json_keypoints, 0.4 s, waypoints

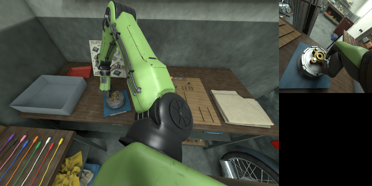R 424 -346 95, 0 0 -100, -36 93 0, 5, tips 18 33 106, 18 62 108, 6 44 74, -10 40 66. Base. Head -66 52. Camera 80 -69 611, 25 -56 -79, -91 -41 0
{"arm": {"points": [424.0, -346.5, 214.9, 428.2, -358.1, 94.8, 419.0, -334.5, 94.9], "thumb": [17.5, 32.5, 105.9], "index": [17.7, 62.1, 108.3], "middle": [6.4, 43.6, 73.8], "ring": [-10.1, 40.5, 66.0]}, "base": [0.0, 0.0, 0.000], "head": [-1.153, 0.909]}

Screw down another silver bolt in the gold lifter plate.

{"arm": {"points": [424.9, -348.3, 214.7, 429.0, -357.5, 94.5, 418.0, -334.9, 95.0], "thumb": [17.6, 33.0, 105.7], "index": [17.5, 61.9, 108.1], "middle": [6.4, 43.8, 74.0], "ring": [-10.1, 40.5, 66.1]}}
